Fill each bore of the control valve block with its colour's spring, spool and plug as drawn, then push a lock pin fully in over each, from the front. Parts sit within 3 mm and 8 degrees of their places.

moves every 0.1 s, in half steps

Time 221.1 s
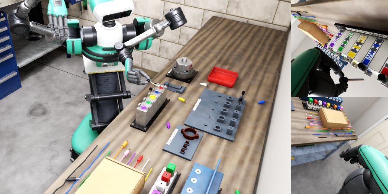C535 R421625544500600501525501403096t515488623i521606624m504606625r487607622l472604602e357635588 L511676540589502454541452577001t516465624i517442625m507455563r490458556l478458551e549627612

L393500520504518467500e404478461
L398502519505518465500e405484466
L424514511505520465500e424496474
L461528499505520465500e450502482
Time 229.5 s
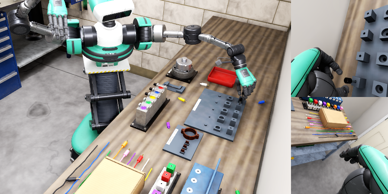C535 R421625544500600500525501403096t515488623i521606624m504606625r487607622l472604602e357635588 L631689536519598506469500595014t515474624i515433625m506457574r490460566l478461560e579655631

L499512502500498500500t500497500i500503500
L499524502t500495500i500505500
L499522502i500505500
L502512501t500496500i500506500
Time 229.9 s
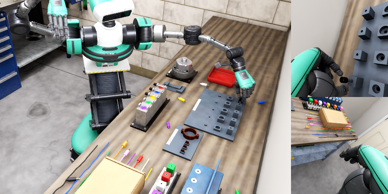C535 R421625544500600501525501403096t515488623i521606624m504606625r487607622l472604602e357635588 L631692537519598506469500595007t515469624i515437626m506457574r490460566l478461560e580656632

Lt500496500i501506500
L499500502t500496500i501506500
Lt500496500i501506500
Lt500497499i500505498
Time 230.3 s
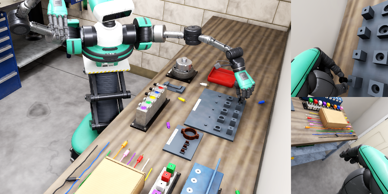C535 R421625544500600501525501403096t515488623i521606624m504606625r487607622l472604602e357635588 L631693537519598506469500595003t515467625i516442627m506457574r490460566l478461560e580656632

Lt501493497i501509496m500500498r500499498l501499498
Lt501489496i502512495m500500497r500500497
L500494500m500500497r500500497l501500497
L500474500t501489497m500500497r500500497l501500497
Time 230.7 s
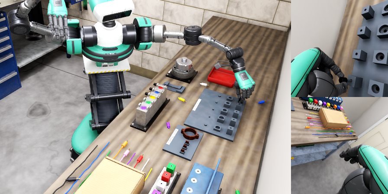C535 R421625544500600501525501403096t515488623i521606624m504606625r487607622l472604602e357635588 L631693537519598506469500595001t515466624i516443625m506456572r490460564l479460558e580656632

L497452501m500500497r500500497
L493438500499502497500m500500497r500500497l500500498
L482436498502504494500m500500497r500500497l500500498
L451454495504510486500
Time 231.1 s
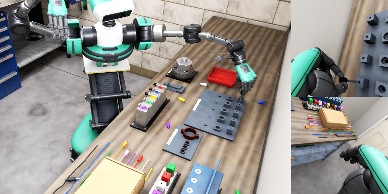C535 R421625544500600501525501403096t515488623i521606624m504606625r487607622l472604602e357635588 L630682537521598506470501595001t515466624i516443625m507456568r490460560l479460554e579653631

L422478493508518477500m500500497r500499497l500499498e509484534
L406492495509522470500
L402496495510524469500m500500497l500499498
L402498495512524470500
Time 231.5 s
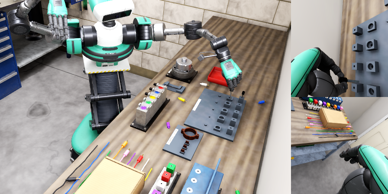C535 R421625544500600501525501403096t515488623i521606624m504606625r487607622l472604602e357635588 L612678535541591507484500599001t515466624i516443625m507456565r490459557l478459552e581651638

L403498493512522470500m500499498r500499499l500499499
L404498494510522469500e495486497
L403498496509522470500e491478492
L403496496511524471500r499498500
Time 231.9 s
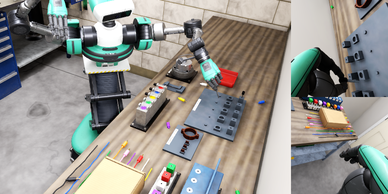C535 R421625544500600501525501403096t515488623i521606624m504606625r487607622l472604602e357635588 L596677534560580506497495600002t515466624i516443625m507455563r490459556l478458551e580648638

L403496496512524470500
L404498494510522469500
L404496494510522469500
L404496494511522471500e475474465
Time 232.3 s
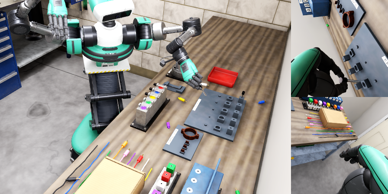C535 R421625544500600501525501403096t515488623i521606624m504606625r487607622l472604602e357635588 L574676533579562499513485598002t515466624i516443625m507455563r490457556l478458551e577644633

L405498497511522471500e470470465
L407498498510522469500e469472464
L407500498510522469500e465476459
L408496496510522469500e460474458
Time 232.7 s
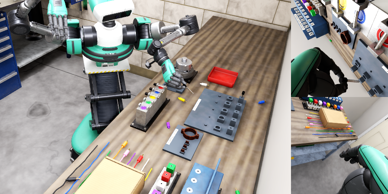C535 R421625544500600501525501403096t515488623i521606624m504606625r487607622l472604602e357635588 L554675532590543489524474594002t515466624i516443625m507455563r490457556l478458551e570639625

L408498496512524470500e454474457
L411498496510524469500e453476458
L415500496509522470500e454480461
L420504499509522470500e450480464
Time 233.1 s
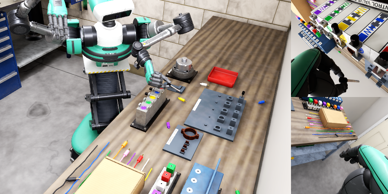C535 R421625544500600500525501403096t515488623i521606624m504606625r487607622l472604602e357635588 L535674530594523476532461586002t515466624i516443625m507455563r490457556l478458551e560634616

L425504500510522469500
L428504497510524469500
L430508498509522470500
L423512499510520473500
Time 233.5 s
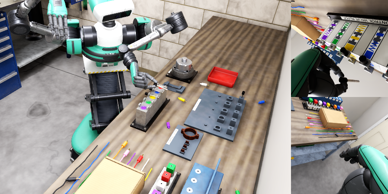C535 R421625544500600501525501403096t515488623i521606624m504606625r487607622l472604602e358635588 L520675530592504462535447578002t515466624i516443625m507455563r490457556l478458551e550631609

L411518496509518475500e429492462
L402530495509520475500
L402544497507520474500
L418552495507520474500
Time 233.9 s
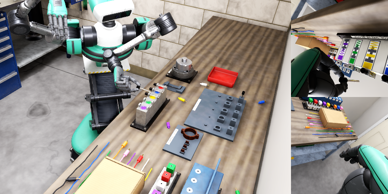C535 R421625544500600501525501403096t515488623i521606624m504606625r487607622l472604602e358635588 L500681528586490449534436569002t515466624i516443625m507455563r490457556l478458551e534631600

L439550495508518476500e448530467
L476536492505512484500e488534478
L507518488
L517508492
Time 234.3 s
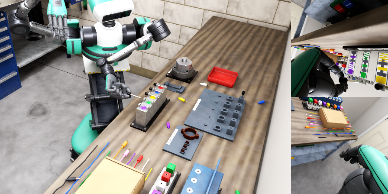C535 R421625544500600501525501403096t515488623i521606624m504606625r487607622l472604602e358635588 L493689526579482442531430564002t515466624i516443625m507455563r490457556l478458551e528637595

hold
hold
hold
hold
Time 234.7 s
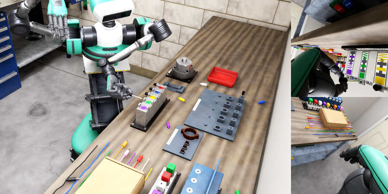C535 R421625544500600500525500403096t515488623i521606624m504606625r487607622l472604602e358635588 L494688526579482442531430564002t515466624i516443625m507455563r490457556l478458551e529637596

hold
L502500501
L503502502
L507502500e508508498
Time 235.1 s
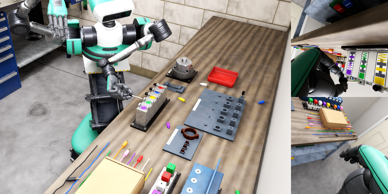C535 R421625544500600501525501403096t515488623i521606624m504606625r487607622l472604602e358635588 L494689526579482442531430564002t515466624i516443625m507455563r490457556l478458551e529637596

L509500496e515512498
L512498496e522514499
L512500496e518518497
L509500496t502489497r500500499
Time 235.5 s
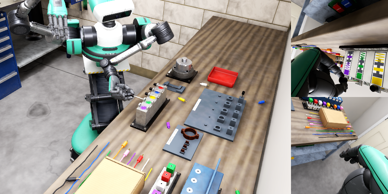C535 R421625544500600501525501403096t515488623i521606624m504606625r487607622l472604602e358635588 L496689525579482442531430564002t515466624i516443625m507455563r490457556l478458551e533641595

hold
hold
hold
L507498493502496501500
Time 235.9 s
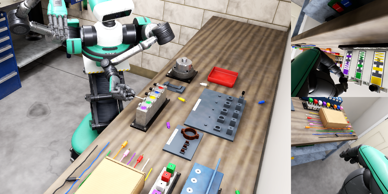C535 R421625544500600501525501403096t515488623i521606624m504606625r487607622l472604602e357635588 L497689525579482442531430564002t516466624i516443625m507455563r490457556l478458551e534641595

L517496485502492504500
L526496481
L531498484
L533500485e529510506
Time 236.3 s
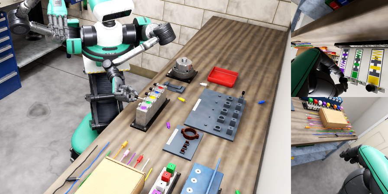C535 R421625544500600501525501403096t515488623i521606624m504606625r487607622l472604602e357635588 L501688522582484445530430565002t516466624i516443625m507455563r490457556l478458551e536641596

L530500486e533520504
L525500487e528518504
L517498492
hold
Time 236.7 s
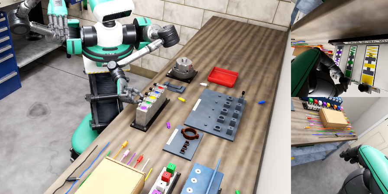C535 R421625544500600500525501403096t515488623i521606624m504606625r487607622l472604602e357635588 L507688519582484445530430565002t516466624i516443625m507455563r490457556l478458551e541644596

L503500499
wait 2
Lt501491497i501508497
Lt500497499i500503499
L503500499t500501500i500499500
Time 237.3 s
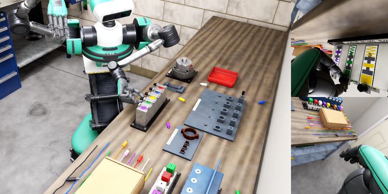C535 R421625544500600501525501403096t515488623i521606624m504606625r487607622l472604602e357635588 L507688519582484445530430565002t515466624i516442625m507455563r490457556l478458551e541644597

Lt500501500i500499500
Lt500502500i500498500
Lt500502500i499497500
Lt500505500i499492500m500500502r500501501l500501501
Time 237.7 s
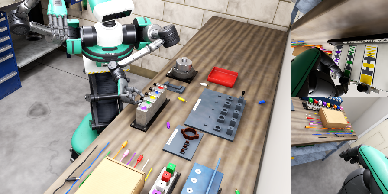C535 R421625544500600501525501403096t515488623i521606624m504606625r487607622l472604602e357635588 L508688519582484444530430565005t515469624i516441625m507455563r490457556l478458551e541644597

L500498500t500505500i499490500r500501502
Lt500503500i499490500m500501507r500502506l501502505
L496498502m500501504r500501504l501501504
L476496511498496503500m500501506l501502504
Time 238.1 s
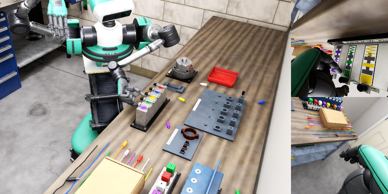C535 R421625544500600501525501403096t515488623i521606624m504606625r487607622l472604602e357635588 L507688519582484445530430565015t515473624i515430625m507456568r490459561l478460555e541644597

L460488522496492507500i500501500m499500505r500502503l501501503
L472466530491486514500i500503500m499500505r500502503
L503448533487480520500m500500502r500501503
L547440527484478521500i500503500m500500501l500500501
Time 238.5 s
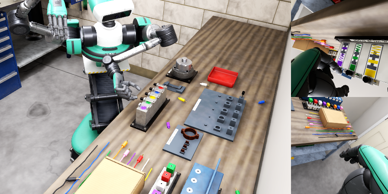C535 R421625544500600501525501403096t515488623i521606624m504606625r487607622l472604602e357635588 L503684524586488451530435570014t515473624i515431625m506457573r490461564l479462558e539643596

L582442521486478519500m500500501r500499502l500500501e555478537
L600456518488480519500e567480547
L601472516489480517500l500499501
L592486515488478519500
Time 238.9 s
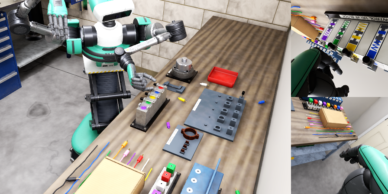C535 R421625544500600501525501403096t515488623i521606624m504606625r487607622l472604602e357635588 L520674529594497465528446580013t515473624i515433625m506457574r490460566l479462559e552640605

L581494513486476522500
L581496513482474524500
L586500514482472524500
L594504516484472525500e545516540
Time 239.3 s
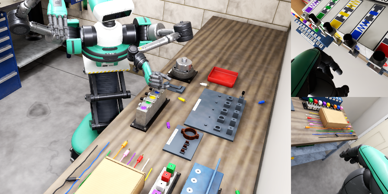C535 R421625544500600501525501403096t515488623i521606624m504606625r487607622l472604602e357635588 L540673533598512484519462590013t515473624i515433625m506457574r490460566l478461560e563644612

L598506517484474525500e547514549
L603506517485474524500
L605508517485474524500
L607508518482472524500
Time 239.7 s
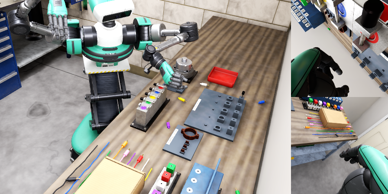C535 R421625544500600500525501403096t515488623i521606624m504606625r487607622l472604602e358635588 L562676537596529501507474596013t515473624i515433625m506457574r490460566l478461560e573648622

L608508521482474524500e533518552
L608510521485474524500
L607508518485474524500
L607508518484474525500
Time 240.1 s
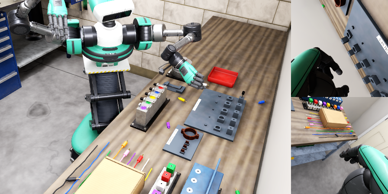C535 R421625544500600500525500403096t515488623i521606624m504606625r487607622l472604602e358635588 L584678541587547514491486599013t515473624i515433625m506457574r490460566l478461560e579652633

L609510519482474524500
L608510521482474524500
L609508522483474523500e512512529
L609508522485474524500e509504523
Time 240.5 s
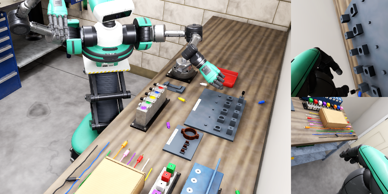C535 R421625544500600501525501403096t515488623i521606624m504606625r487607622l472604602e357635588 L606681545573564523474495597013t515473624i515433625m506457574r490460566l478461560e583657640

L608508521482474524500e504504517
L608508521482474524500
L608508521483474523500
L594512519483474523500
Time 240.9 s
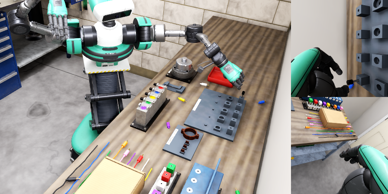C535 R421625544500600501525501403096t515488623i521606624m504606625r487607622l472604602e357635588 L629684550555579527457500590013t515473624i515433625m506457574r490460566l478461560e583658642

L574514514483474523500
L543516506484476521500
L518518502487480520500
L503514502490484515500
